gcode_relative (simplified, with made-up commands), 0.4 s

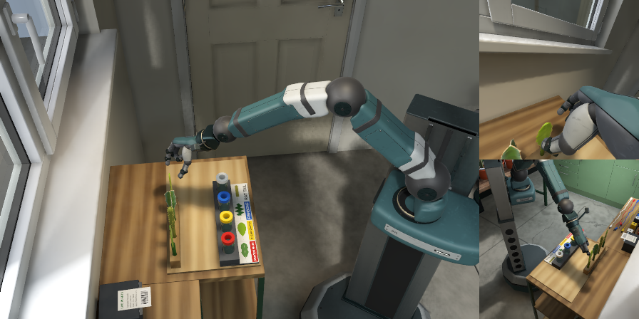R 274 -688 207, 48 -17 -86, -34 -94 0, 34, tips 15 13 124, 15 80 125, 7 44 74. Base. Camera 1089 18 1358, -60 -35 -72, -50 87 0

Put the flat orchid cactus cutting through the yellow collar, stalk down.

G91 G1 X4.6 Y-1.8 Z-9.5 A0.1 B-0.1 C0.6 S16.5
M100 (thumb) -0.1 11.9 0.0
M100 (index) 0.0 -12.4 0.0
